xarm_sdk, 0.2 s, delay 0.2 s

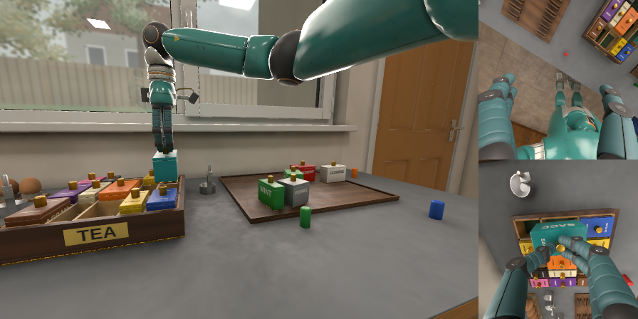R 607 -259 168, 4 -1 -100, -86 51 -4, 3, tips 0 -10 145, 12 9 146, -12 11 146. L 486 145 416, 0 0 -100, 0 -100 0, 126, tips 0 75 145, 12 -74 147, -12 -74 147. Base. Head -46 9. Camera 165 -67 205, 69 -71 -16, -72 -70 0
right.set_servo_cartesian([607.4, -259.1, 168.4, -177.9, 0.7, -120.5])
right.set_gripper_position(19)
right.move_thumb(0.0, -10.2, 145.1)
right.move_index(11.5, 8.5, 146.1)
right.move_middle(-11.5, 10.9, 146.3)
left.set_servo_cartesian([485.7, 144.9, 415.5, -180.0, 0.1, 0.1])
left.set_gripper_position(850)
left.move_thumb(0.0, 75.1, 145.4)
left.move_index(11.5, -74.1, 146.5)
left.move_middle(-11.5, -74.1, 146.5)
base.move(0.0, 0.0, 0.0)
head.move(-45.9, 9.2)

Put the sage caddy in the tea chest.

right.set_servo_cartesian([606.9, -259.9, 143.2, -178.2, 0.8, -121.2])
right.set_gripper_position(0)
right.move_thumb(0.0, -0.6, 140.1)
right.move_index(11.5, 1.8, 143.2)
right.move_middle(-11.5, 2.5, 142.8)
left.set_servo_cartesian([485.6, 144.9, 415.6, -180.0, 0.1, 0.1])
base.move(-0.1, 0.0, 0.0)
